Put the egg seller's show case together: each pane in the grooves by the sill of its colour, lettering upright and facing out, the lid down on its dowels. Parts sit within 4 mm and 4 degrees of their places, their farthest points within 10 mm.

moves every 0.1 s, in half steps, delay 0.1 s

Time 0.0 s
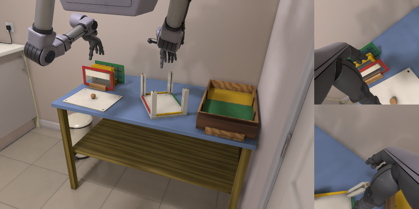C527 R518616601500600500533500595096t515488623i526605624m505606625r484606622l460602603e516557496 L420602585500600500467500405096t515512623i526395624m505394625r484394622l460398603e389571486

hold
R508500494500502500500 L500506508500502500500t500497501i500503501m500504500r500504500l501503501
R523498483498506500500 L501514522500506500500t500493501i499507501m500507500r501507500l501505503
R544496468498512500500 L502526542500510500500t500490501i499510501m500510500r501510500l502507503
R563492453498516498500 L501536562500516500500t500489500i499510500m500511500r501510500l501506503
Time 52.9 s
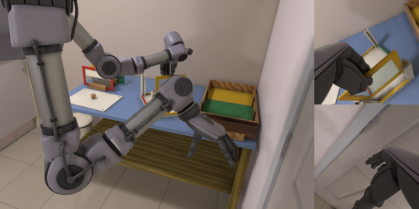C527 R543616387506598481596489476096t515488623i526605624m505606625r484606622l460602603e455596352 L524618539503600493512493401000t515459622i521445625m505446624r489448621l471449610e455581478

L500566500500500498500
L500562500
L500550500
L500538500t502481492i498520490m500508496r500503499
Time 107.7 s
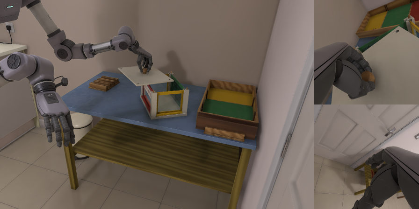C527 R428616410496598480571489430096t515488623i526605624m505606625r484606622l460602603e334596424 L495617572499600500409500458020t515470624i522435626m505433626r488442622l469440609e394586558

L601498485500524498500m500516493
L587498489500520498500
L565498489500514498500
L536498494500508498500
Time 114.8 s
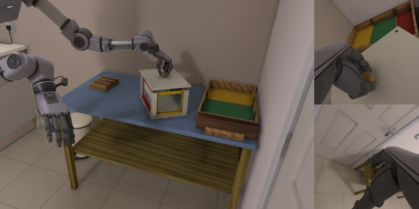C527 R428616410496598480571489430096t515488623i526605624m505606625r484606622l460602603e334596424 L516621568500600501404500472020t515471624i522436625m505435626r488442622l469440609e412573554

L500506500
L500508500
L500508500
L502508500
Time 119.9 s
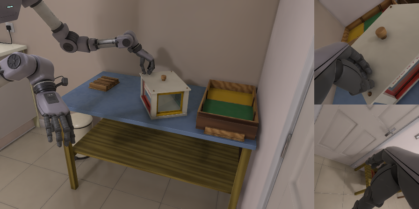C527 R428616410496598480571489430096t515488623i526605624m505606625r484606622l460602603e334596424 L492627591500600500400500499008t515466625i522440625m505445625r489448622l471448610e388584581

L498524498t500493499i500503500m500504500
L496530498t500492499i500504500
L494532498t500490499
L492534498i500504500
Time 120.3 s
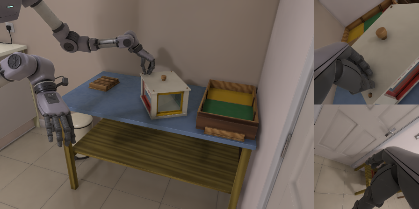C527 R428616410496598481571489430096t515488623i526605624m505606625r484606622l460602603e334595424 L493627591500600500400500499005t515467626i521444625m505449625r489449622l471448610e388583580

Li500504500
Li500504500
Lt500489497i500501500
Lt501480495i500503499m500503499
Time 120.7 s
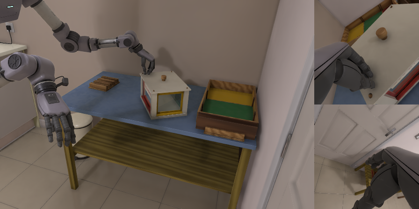C527 R428616410496598481571489430096t515488623i526605624m505606625r484606622l460602603e334596424 L493627591499600500400499499003t515467627i521448625m505449625r489449622l471448610e389583580

Lt503470489i499508496m500505497
Lt505456479i499515492m500509495
Lt504465484i499509495m500505497
Lt507460477i499514493m500507496
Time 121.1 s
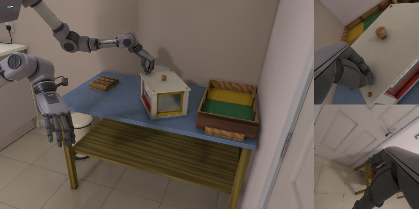C527 R428616410496598481571489430096t515488623i526605624m505606625r484606622l460602603e334596424 L493628591499600500400499499000t514457624i521450623m505452624r489449622l471448610e388583581

Lt507462477
Li499515492
Lt506466478
Lt507466478
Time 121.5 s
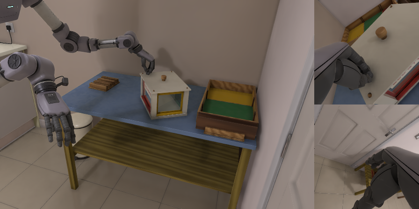C527 R428616410496598481571489430096t515488623i526605624m505606625r484606622l460602603e334596424 L493628591500600500400500499000t513454623i521449624m505450624r489449622l471448610e388584580

L492520498
L492508498t507465479
L492494498i499517492
L494476498t507466480i499516492r500499500
L500448500t504482491i500505497m500499499r499490502l498491502
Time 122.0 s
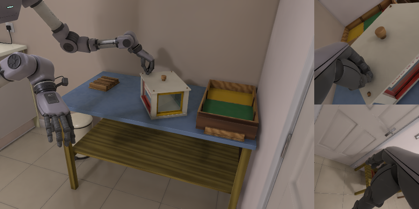C527 R428616409496598480571489430096t515488623i526605624m505606625r484606622l460602603e334596424 L492627591499600500400499499000t513453623i521449624m505450624r489449622l471448610e387584581

L502430502t502514502i501484502m500477503r498474502l495475502
L502424502t500539502i503465502m500466502r497465500l493469500
L500422500t499540502l495478499
L500438500t500532500i502477500m500485499l497487498
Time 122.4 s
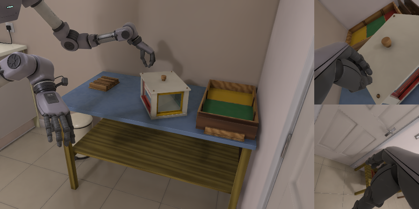C527 R428615410496598480571489430096t515488623i526605624m505606625r484606622l460602603e334596424 L492612591500600500400500499034t514474625i523426627m505424627r486421623l465421611e389581586

L500462500i501491499m500491498r499494499l498492498
L500480498
L500494500
hold
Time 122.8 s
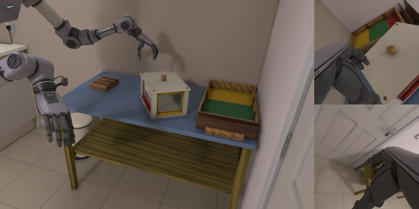C527 R428615410496598480571489430096t515488623i526605624m505606625r484606622l460602603e334596424 L492604591500600500400500499069t514496624i524411626m505412625r485411622l463411609e390580587

hold
hold
hold
hold
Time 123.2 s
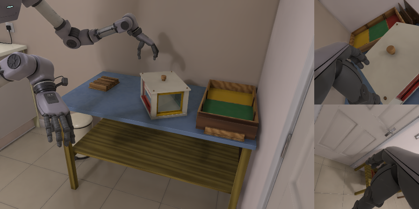C527 R428616410496598480571489430096t515488623i526605624m505606625r484606622l460602603e334596424 L492604591500600500400500499070t514496624i524411626m505411625r485411622l463410609e390580587

L500502500
hold
hold
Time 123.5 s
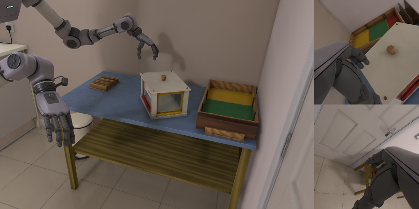C527 R428616410496598480571489430096t515488623i526605624m505606625r484606622l460602603e334596424 L492605591500600500400500499070t514496624i524411626m505411625r485411622l463410609e390580587

hold
hold
hold
hold
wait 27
done
